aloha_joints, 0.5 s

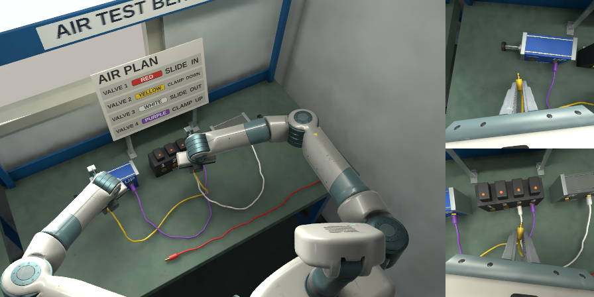R joints 82 15 -92 91 -114 87 -86, 671 -22 990, 26 -8 -96, -28 -96 0, 14. L joints 94 48 -110 101 -107 68 -106, 673 320 989, 26 8 -96, 27 -96 0, 14. Torso joints 813. Base. Camera -8 328 2235, 47 -33 -82, -50 -86 5
[1.644, 0.834, -1.917, 1.767, -1.861, 1.187, -1.846, 0.11, 1.429, 0.268, -1.602, 1.597, -1.993, 1.523, -1.503, 0.11, 0.813, 0.000, 0.000, 0.000]

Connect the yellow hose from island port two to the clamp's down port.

[1.547, 0.753, -1.939, 1.612, -1.867, 1.020, -2.143, 0.00, 1.365, 0.206, -1.651, 1.400, -2.031, 1.322, -1.872, 0.00, 0.811, 0.000, 0.000, 0.000]
